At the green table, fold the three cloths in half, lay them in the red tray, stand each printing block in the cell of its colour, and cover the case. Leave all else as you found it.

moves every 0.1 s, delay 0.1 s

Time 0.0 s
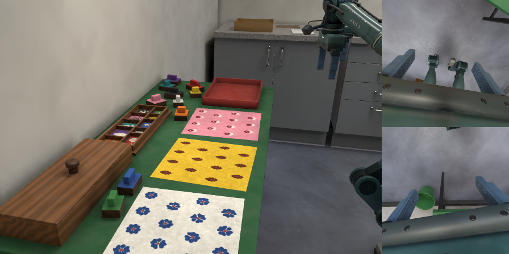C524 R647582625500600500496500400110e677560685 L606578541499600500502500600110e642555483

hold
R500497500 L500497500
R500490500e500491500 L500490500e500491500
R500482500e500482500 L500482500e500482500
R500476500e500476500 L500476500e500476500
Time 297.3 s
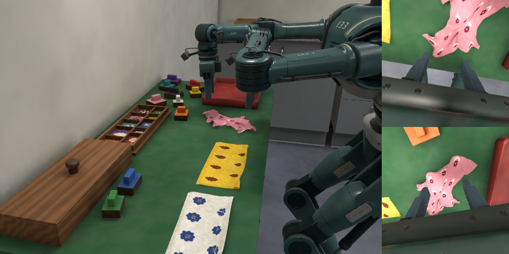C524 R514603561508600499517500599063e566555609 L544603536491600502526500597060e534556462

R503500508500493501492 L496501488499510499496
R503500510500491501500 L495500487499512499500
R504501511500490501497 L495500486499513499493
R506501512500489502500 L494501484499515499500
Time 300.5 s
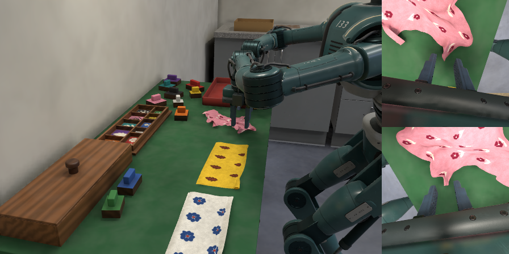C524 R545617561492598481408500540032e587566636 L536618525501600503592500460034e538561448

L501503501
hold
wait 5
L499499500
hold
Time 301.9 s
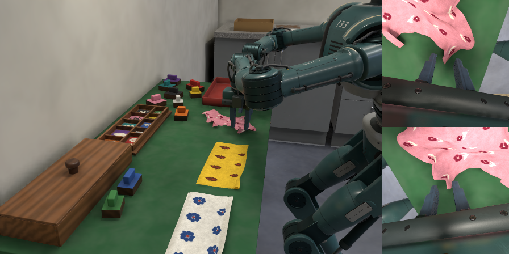C524 R545620559491598481409500540027e586567635 L536620525501600503592500460034e538562449

R498507501 L501507498
R499507501 L501507498
R499506501 L500506499
hold
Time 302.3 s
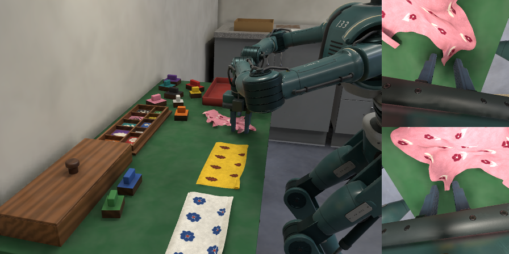C524 R545623560491598481409500540027e587568635 L536623525501600503592500460034e538563448

L500501500
hold
hold
R499500500500500500495 L500500500500500500493
hold
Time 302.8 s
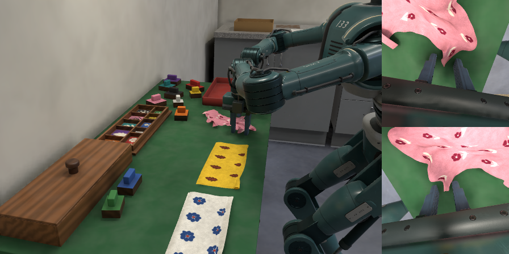C524 R544624560491598481409500540027e587569635 L536624524501600503592500460034e538564448

R500500500
hold
R500500500500500500494 L500500500500500500493
hold
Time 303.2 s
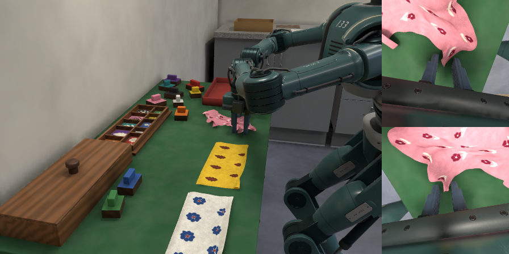C524 R544623560491598481409500540022e587569635 L536624524501600503592500460027e538564448

hold
hold
R500500500500500500495 L500500500500500500494
hold
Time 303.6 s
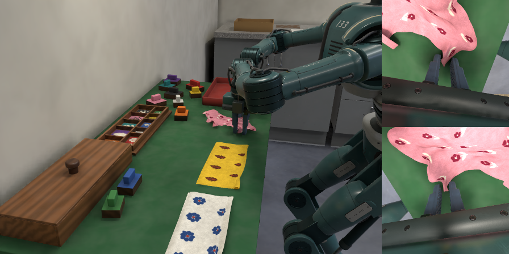C524 R544624560491598481409500540012e587569635 L536624524501600503592500460016e538564448

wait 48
R500500500500500500496 L500500500500500500494
hold
hold
R500500500500500500504
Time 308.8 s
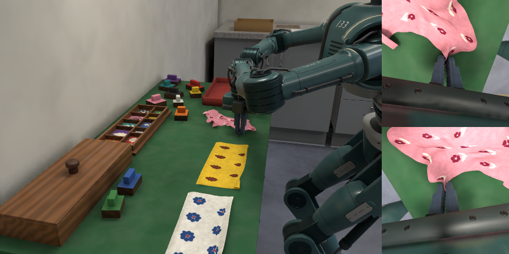C524 R544624560491598481409500540004e587569635 L536624524501600503592500460006e538564448

R500500500500500500495 L500500500500500500495
hold
hold
hold
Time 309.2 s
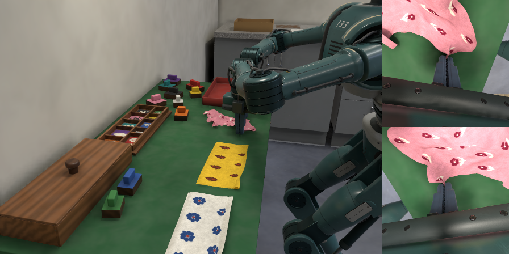C524 R544624560491598481409500540002e587569635 L536624524501600503592500460002e538564448

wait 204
R500497501 L499497499
R500493503501499499500 L498493498500499500500
R499491504502499499500 L497490498
R498490505502499499500 L497490498500499500500
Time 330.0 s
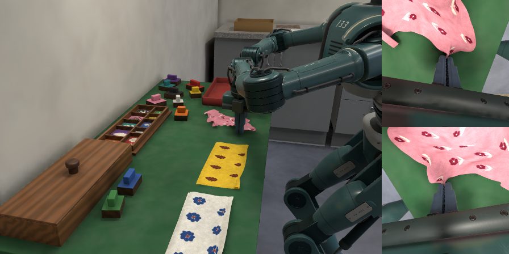C524 R544622560492598481408500540002e587568635 L536622524501600503592500461002e538563447

R499489505502499499500 L496489498500498500500
R499488505502498499500 L496487498
R498486506502498500500 L495486498500498500500
R497484506503498499500 L494484498500498500500
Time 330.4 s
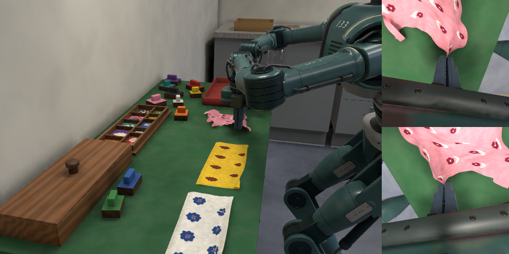C524 R544618562494599484408500538002e586565636 L534618523501600503593500463002e538561446

R496483506503498500500 L493483498500498500500
R495482504503498500500 L493482498500498501500
R494482505503498502500 L492482499500498503500
R493481505503498503500 L490481500500498504500
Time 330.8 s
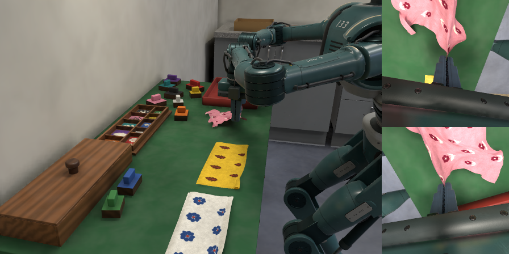C524 R542611565494599488407499536002e584561635 L532611522500600504594501466002e538558446

R492481505503499503500 L489481500500498504500
R491482504503499503500 L489482501500498504500e498487501
R491483504503498503500 L489482501501498504500
R492483504503498503500 L490483501501498504500
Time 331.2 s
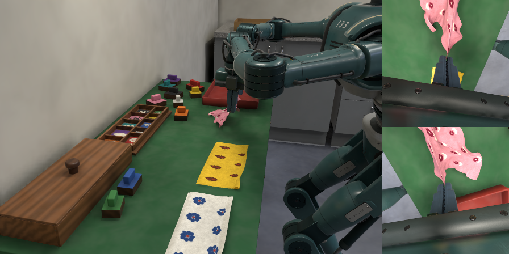C524 R539603567490599492406494533002e583557635 L528603522495600504595506468002e537553446

R492483504503499503500 L490483500501498503500
R492485504503499502500 L491485500500498503500
R493485503503499502500 L491485501500498503500
R493485502503499503500 L492485501500499504500
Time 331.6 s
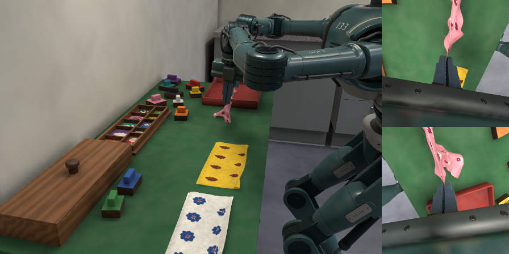C524 R536596568487599495406489531002e581553634 L523596522490599505595511471002e537550446

R494485503503499503500 L493485501500499504500
R494484503502498503500 L493484501500498503500
R495483502502498503500 L494483501501498503500
R495483502503499503500e499486499 L495482500501499504500
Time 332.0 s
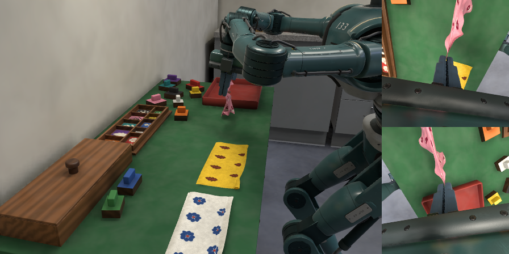C524 R533590569483599499406485529002e580549633 L521590523485599504595515473002e537546447

R495482502503499504500 L495482500501499505500
R495481502502499504500 L495481500501499505500
R496480501502500504500 L495480501501499504500
R496479501503500504500 L495479501501499504500
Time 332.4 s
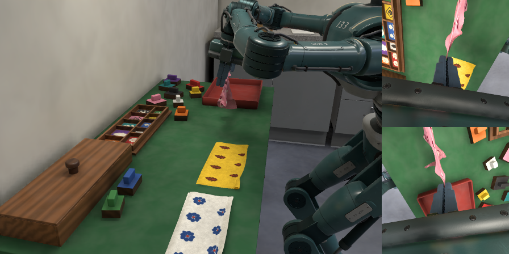C524 R531581570478597502406478527002e580544633 L518581523479598506594522475002e537542447

R496479502503499505500 L495480501501499505500
R495480502502499505500 L495480500501499505500
R496481502502500504500 L496481500501499505500
R497482501502500503500 L497481500501499504500
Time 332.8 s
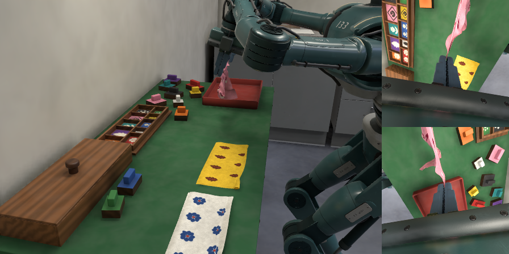C524 R529573571471596505408471525002e580539632 L516573523472596507593528477002e537539447

R497483501502499503500 L498484501501500504500
R498485501502499503500 L498485501501500503500
R498487500502500503500 L498487500501500503500
R499489500502500503500 L499488500501499503500
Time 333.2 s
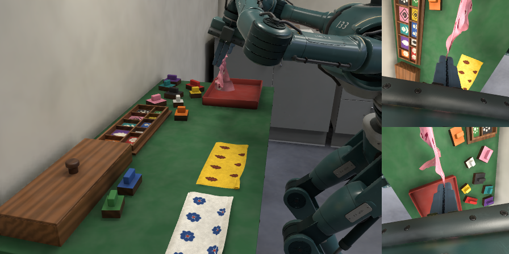C524 R528566571467594507409466523002e580535631 L515566524467594508591534478002e538535447

R499490500 L499490500
R499491501501499502500e503490501 L499491500500500502500
R499495500e503490501 L499495500
R500498500e502495501
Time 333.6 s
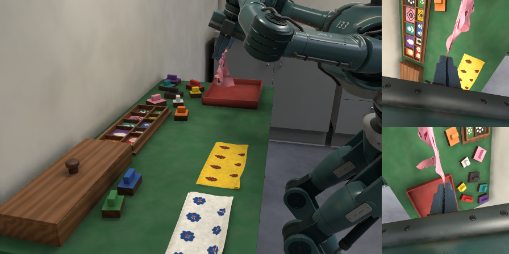C524 R528561571464593509410463522002e580532630 L515561523464593508590537479002e538533448

hold
hold
hold
hold
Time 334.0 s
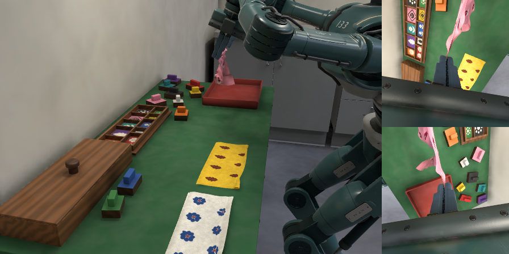C524 R528561571464593509410463522002e580531630 L515561523463593508590537478002e538533448

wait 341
R498501500501500503500 L498501501501500502500
R496502501501500505500 L496502501502500505500
R494503502502500508500 L494503501502500508500
R493503502502500510500 L493503502502500510500
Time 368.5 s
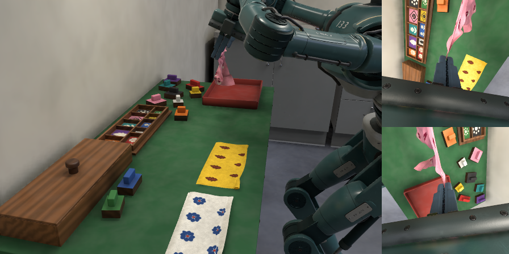C524 R527561571460591510411459522002e581531631 L514561524461591510589541479002e538533447

R492504502503500511500 L492504502503500511500
R491504502503500511500 L491504502503500511500
R491503502503500511500 L491503502503500511500e502500494
R492503502502500511500 L492503502503500511500
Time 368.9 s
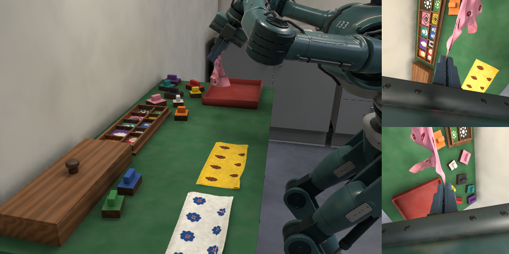C524 R523563572447584513418446520002e581532632 L510563524447584513582554480002e539535445

R493503502502500511500 L492503502503500511500
R493503502502500510500 L493504502503500510500
R492504502503500511500 L492503502503500511500
R492504502503500511500 L492503502503500511500
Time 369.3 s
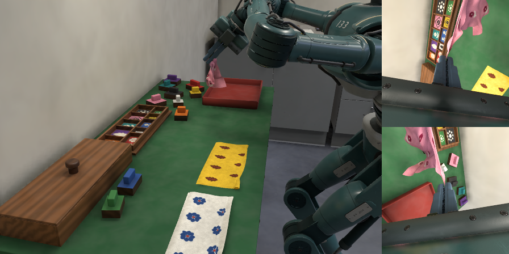C524 R521564573436576516427434518002e582534634 L507564525436575515573566483002e539536443

R492503502503500511500 L492503502503500511500
R493502502503500511500 L492503502502500510500
R494502501502500509500 L494503501502500509500
R495502501501500506500 L496502501502500507500
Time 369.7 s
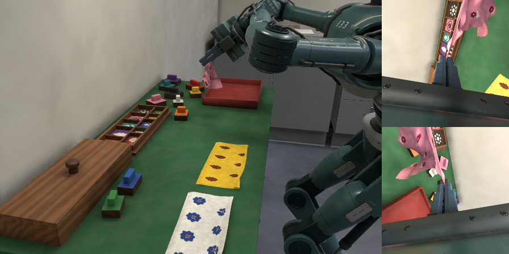C524 R517565574425564519438423515002e583536634 L504565526425564518562577485002e539539442

R497501501501500504500
hold
hold
hold
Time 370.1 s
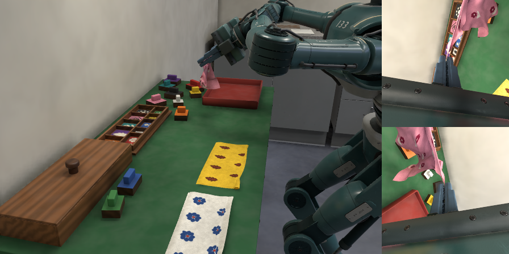C524 R515566574420557520445418514002e583537635 L503566526420557519556582487002e539540441

hold
hold
hold
hold
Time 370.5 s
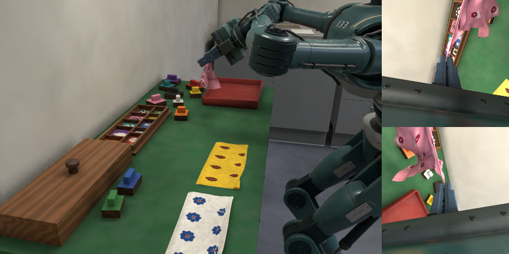C524 R515566574420557520445418514002e583537635 L503566526421558519556582487002e539540441

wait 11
L499500499
R500500501 L499500498
R501500502 L499500498
R501500503 L499500498
L499500498
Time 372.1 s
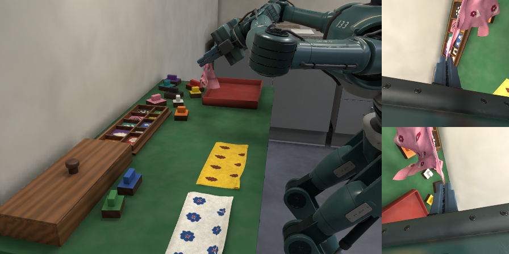C524 R516566575420557520445418514002e583537635 L502566526421558519556582487002e539540441

R500500502 L500500498
hold
hold
hold
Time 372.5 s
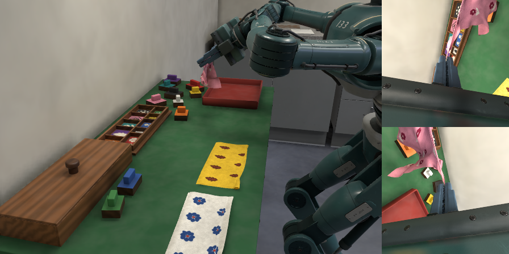C524 R516566575420557520445418514002e583538635 L502566525421558519556582487002e540540440

hold
R500500501 L499500499
R501500502 L499500498
R501500502 L499500498
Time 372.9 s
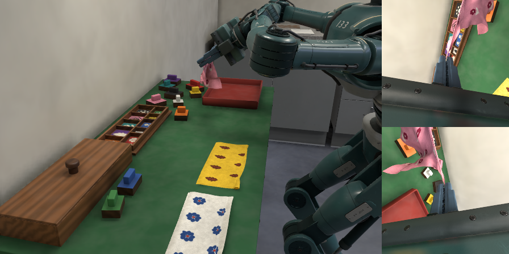C524 R516566575420557520445418514002e583538636 L502566525421558519556582487002e540540440

R500500502 L500500498
R500500502 L500500498
R500500502 L500500498
hold
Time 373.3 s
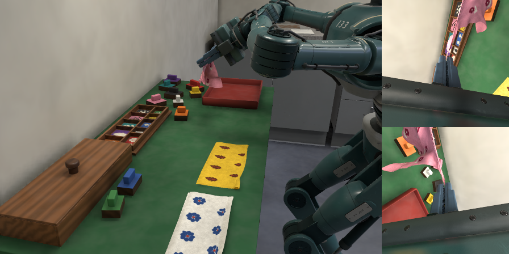C524 R516566576420557520445418514002e584538636 L502566524421558519556582487002e540540439

hold
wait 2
R501500501 L499500499
R501500502 L499500498
hold
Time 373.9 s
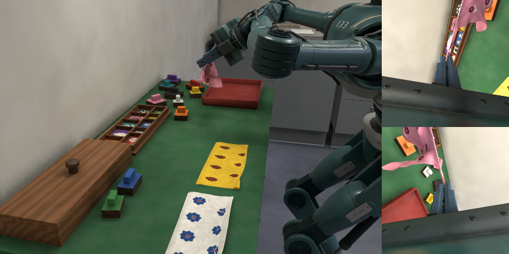C524 R516566577420557520445418514002e584538637 L502566524421558519556582487002e540540439

R500500502 L500500498
R500500503 L499500498
L499500498
R501500501
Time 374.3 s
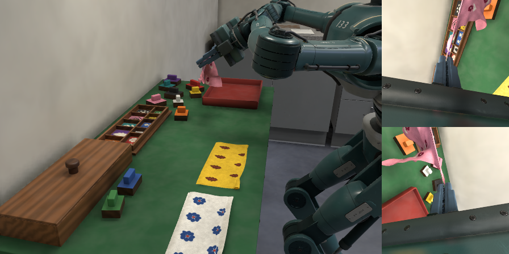C524 R516566578420557520445418514002e585538637 L502566523421558519556582487002e541541438

L500500499
hold
hold
hold
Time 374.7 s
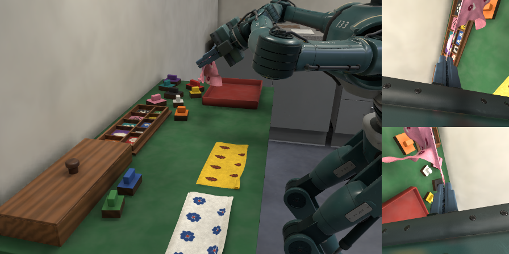C524 R516566578420557520445418514002e585538638 L502566523421558519556582487002e541541437

R500500501 L500500499
L500500498
R500500502 L499500498
R501500502 L499500498
R501500502
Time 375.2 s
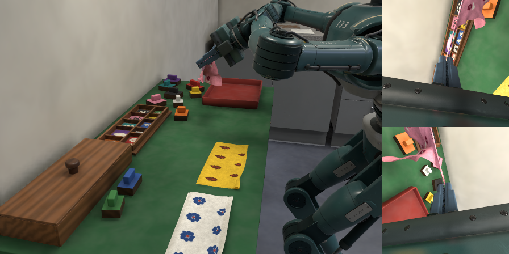C524 R516566578420557520445418514002e586538638 L501566522421558519556582487002e541541437

R500500502 L500500498
R500500502
hold
hold
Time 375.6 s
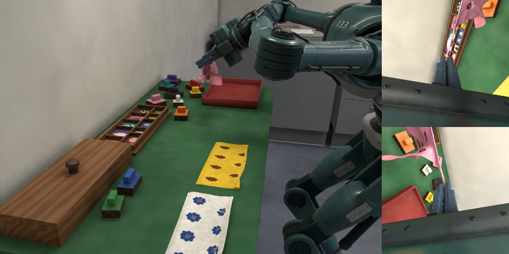C524 R517566579420557520445418514002e586538638 L501566522421558519556582487002e541541436

hold
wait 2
R504502499500500498500 L504502499499499498500
R509505498499500495500 L509505498499499496500
R512507497499500494500 L512507497498500495500
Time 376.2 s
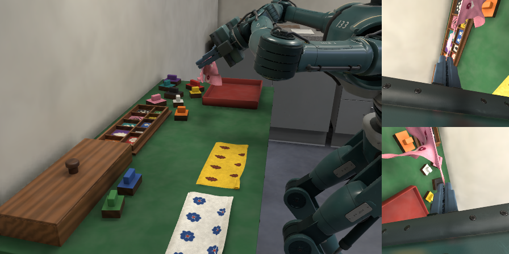C524 R517566579421558520444418514002e586538638 L502566521421558519557581487002e541541436

R512508498499500494500 L512508496498500494500
R512509497498500493500 L512509496498500493500
R514511497498501492500 L513511496498500492500
R515513496498501491500 L515513496498500491500
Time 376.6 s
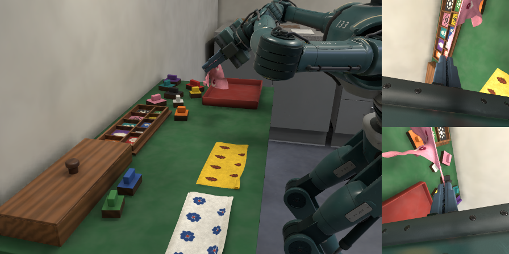C524 R522569578426565518437424515002e587538639 L507569520426565517564576485002e541541436

R515514496498500490500 L516514496498500490500
R515515497497500489500 L516515496497500489500
R515517497497500488500 L515516496497500488500e500499502
R514518497497500488500 L513518497497500488500
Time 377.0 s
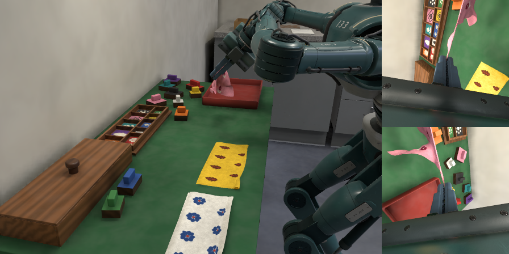C524 R528574576435574516428433518002e586540639 L513574519435574516572567483002e541542436

R512519497497500487500 L511519497497500488500
R510520498497500487500 L510520497496500487500
R507520498497500487500 L508520498496500487500
R505520499497500489500 L505519499497500489500
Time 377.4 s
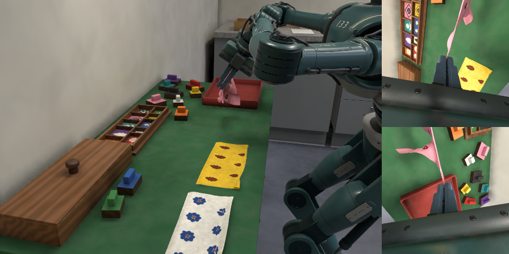C524 R534583575451586512416449521002e586542638 L518583518451586512584551480002e541543436

R503519499497500490500 L502519499498500490500
R501519500498500491500 L501519499498500491500
R500519500499500492500 L500519500498500492500
R499518501499500493500 L499518500498500493500
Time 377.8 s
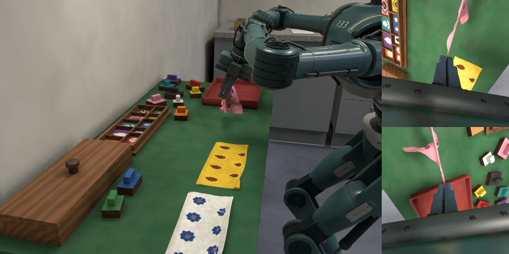C524 R535591574465593509410464522002e585546638 L520591517465593509591536479002e540546438

R498516501498500494500 L498516500498500494500
R496514501498500495500 L496515501499500495500
R494514502499500495500 L494514502499500495500
R491514502499500495500 L491513502499500495500
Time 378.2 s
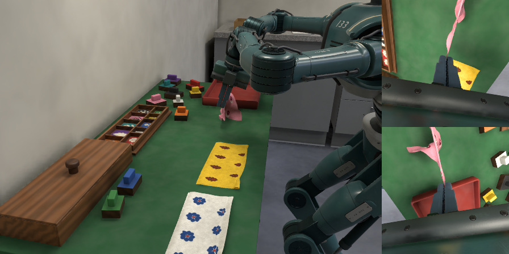C524 R534598575473596506407472523002e584549637 L519598517473596506594527478002e540550439

R489514503499500495500 L489513503499500496500
R488514503499500496500 L488514503499500496500
R487514504499500496500 L487514503499500495500
R487514504499500495500 L487514503499500495500
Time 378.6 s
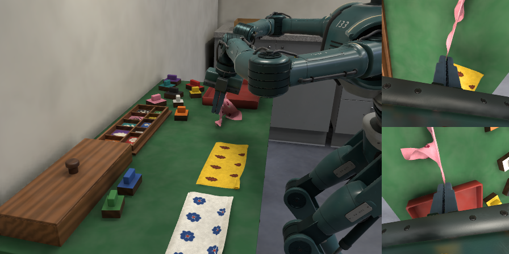C524 R530604576480598505405479523002e583552635 L514604519480598505595521477002e539552442

R486515504499500495500 L486515503498500495500
R486515503499500495500 L486515503498500496500
R487514503499500496500 L487514503499500496500e497502510
R487514503499500496500 L487514504499500496500
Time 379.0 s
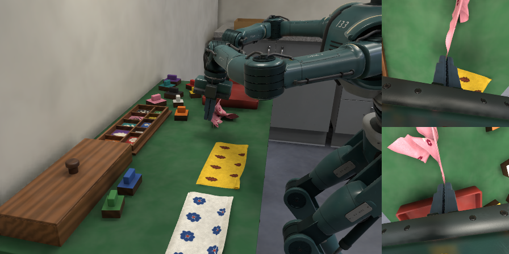C524 R524610577487599503404487524002e580555632 L509610520487599503596513477002e537555446

R487514504499501496500 L487513503499500496500
R488513504499500496500 L488513503499500496500
R489512503499500497500 L489512503499500496500
R490511502499500497500 L490511503499500497500
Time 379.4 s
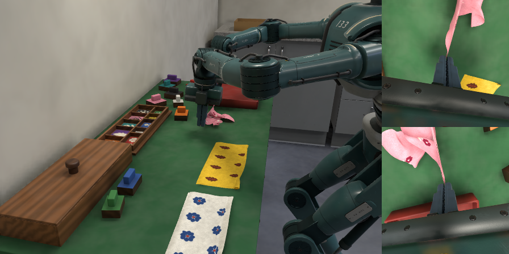C524 R519616579493600502403493524002e577558628 L503616521493600502597507477002e536557451

R491510502499500497500 L491510502500500498500
R492508502500500498500 L492508501500500498500
R493507502500500498500 L493507501499500498500
R494507502500500498500 L494507502499500498500
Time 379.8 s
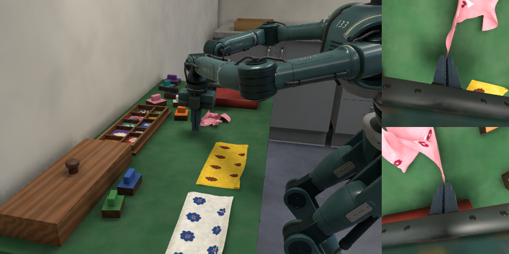C524 R515620579497600500403497524002e575560625 L500620522497600501597503477002e536559455

R495506502 L495506502
R497504501500500499500 L496504501500499499500
L499501500
hold
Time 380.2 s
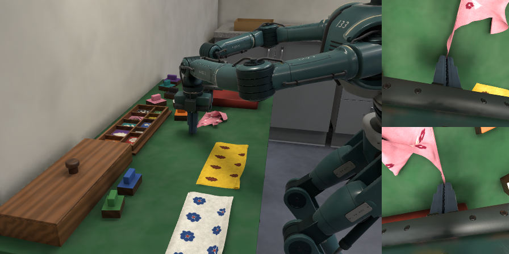C524 R513623580500600500403500524002e574561623 L497623523500600500597500477002e535560458

hold
hold
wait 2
R500500500500500500515 L500500500500501500515
R500500500500500500505 L500500500500501500505
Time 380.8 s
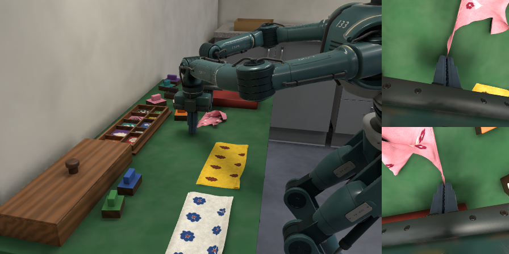C524 R513623580500600500403500524002e574561623 L498623523500600500597500477002e535560458

R500500500500500500506 L499500500500500500505
hold
hold
hold
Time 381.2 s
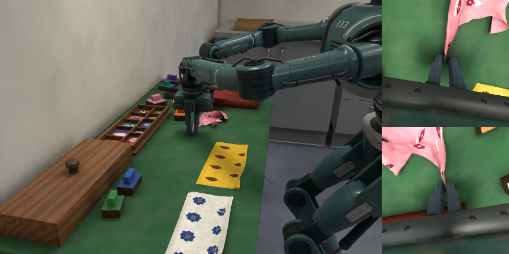C524 R513623580500600500403500524009e574561623 L497623522500600500597500477010e535560458

R500500500500500500506 L501500500500500500506
hold
R500499500500500500507 L500499500500500500508
R500496500 L500496499
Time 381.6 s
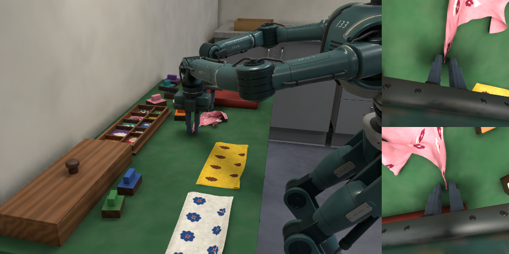C524 R513623580500600500403500524015e574561623 L498623523500600500597500477015e535560458

R500491500500500500508 L501491498500500500508
R500485499 L502486496500499500500
R499481498500502500504 L503482496500498500504
R499482498500507499500 L505482497500493500500
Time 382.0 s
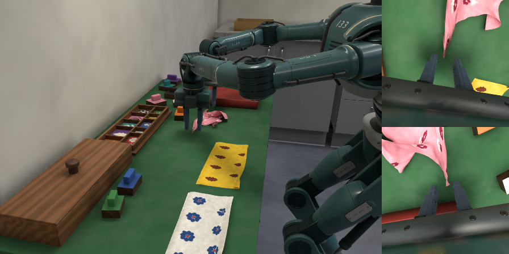C524 R513618580500600500403500524034e574559623 L498618521500600500598500478034e535559457

R500487498500514499504 L506486498501486500503
R499490497501518499500 L507490499501482500500
R499491496501518499503 L508491500501481500503
R500492496500517499500 L508492501500482500500e500495497
